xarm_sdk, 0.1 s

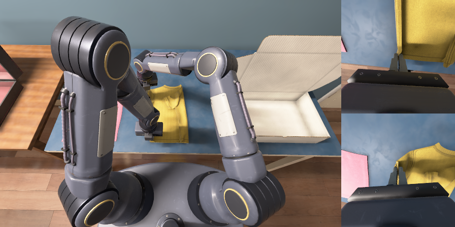R 555 133 65, 9 14 -99, 27 -96 -11, 4. L 312 93 31, 0 5 -100, -1 -100 -5, 3. Base. Head 0 60. Camera 40 1 736, 49 0 -87, 0 -100 0
right.set_servo_cartesian([555.3, 133.3, 64.6, -173.6, -7.2, 14.7])
right.set_gripper_position(33)
left.set_servo_cartesian([312.2, 92.7, 31.1, -177.2, 0.1, -0.8])
left.set_gripper_position(20)
base.move(0.0, 0.0, 0.0)
head.move(0.0, 60.2)

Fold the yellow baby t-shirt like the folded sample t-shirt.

right.set_servo_cartesian([555.5, 113.1, 76.8, -171.2, -5.7, 10.5])
right.set_gripper_position(31)
left.set_servo_cartesian([312.1, 84.2, 35.6, -174.7, 0.2, -0.8])
left.set_gripper_position(25)
base.move(0.2, -0.1, 0.0)
